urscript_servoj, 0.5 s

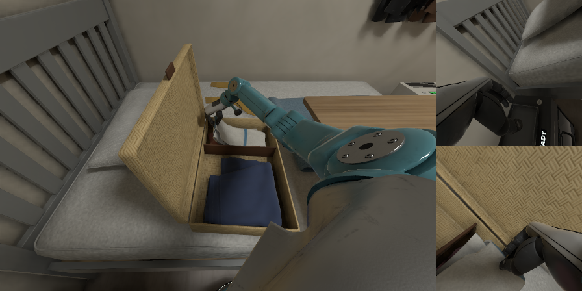R joints 56 44 -9 56 69 -68 -62, 643 -492 122, 8 -9 -99, 80 61 1, 3, tips 12 30 125, 21 47 125, 3 48 126. L joints -19 33 7 144 13 -61 26, 391 297 113, 10 0 -100, -100 1 -10, 39, tips 15 -20 124, 21 -73 125, 4 -74 126. Torso joints 102. Base. Head -48 48. Camera 222 -59 632, 45 -50 -74, -74 -67 0
servoj([0.9688, 0.7733, -0.1595, 0.9756, 1.2069, -1.1870, -1.0752]) # right
rq_move(248) # right
set_thumb([0.012, 0.030, 0.125]) # right
set_index([0.021, 0.047, 0.125]) # right
set_middle([0.003, 0.048, 0.126]) # right
servoj([-0.3333, 0.5837, 0.1220, 2.5136, 0.2338, -1.0714, 0.4487]) # left
rq_move(153) # left
set_thumb([0.015, -0.020, 0.124]) # left
set_index([0.021, -0.073, 0.125]) # left
set_middle([0.004, -0.074, 0.126]) # left
set_torso([0.102])
set_base([0.000, 0.000, 0.0000])
set_head([-0.8384, 0.8362])

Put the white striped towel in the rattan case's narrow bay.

servoj([0.9696, 0.7645, -0.1558, 0.9501, 1.2179, -1.1778, -1.1082]) # right
rq_move(255) # right
set_thumb([0.019, 0.073, 0.105]) # right
set_index([0.018, 0.024, 0.111]) # right
set_middle([0.005, 0.035, 0.118]) # right
rq_move(151) # left
set_index([0.021, -0.073, 0.126]) # left
set_base([0.000, 0.000, -0.0001])
